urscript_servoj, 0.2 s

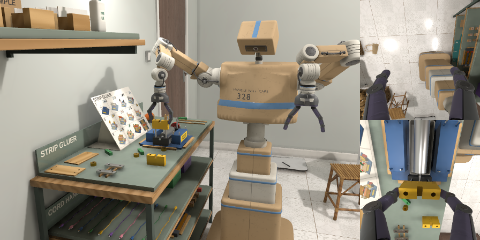R joints -15 126 12 117 -66 27 43, 306 -459 958, 0 0 -100, 0 100 0, 77, tips 0 -48 146, 0 46 147. L joints 125 27 -106 101 -84 29 -108, 391 219 994, 0 0 -100, 0 -100 0, 126, tips 0 75 146, 0 -74 147. Torso joints 443. Base. Camera 1780 104 1354, -93 -29 -24, -30 96 -1
servoj([-0.2545, 2.2032, 0.2154, 2.0469, -1.1482, 0.4661, 0.7429]) # right
rq_move(99) # right
set_thumb([0.000, -0.048, 0.146]) # right
set_index([0.000, 0.046, 0.147]) # right
servoj([2.1842, 0.4641, -1.8541, 1.7626, -1.4631, 0.4978, -1.8889]) # left
rq_move(0) # left
set_thumb([0.000, 0.075, 0.146]) # left
set_index([0.000, -0.074, 0.147]) # left
set_torso([0.443])
set_base([0.000, 0.000, 0.0000])

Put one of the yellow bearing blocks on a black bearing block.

servoj([-0.2980, 2.1789, 0.2080, 2.0596, -1.1192, 0.4116, 0.7541]) # right
rq_move(129) # right
set_thumb([0.000, -0.023, 0.142]) # right
set_index([0.000, 0.010, 0.140]) # right
servoj([2.1840, 0.4630, -1.8543, 1.7615, -1.4631, 0.4980, -1.8891]) # left
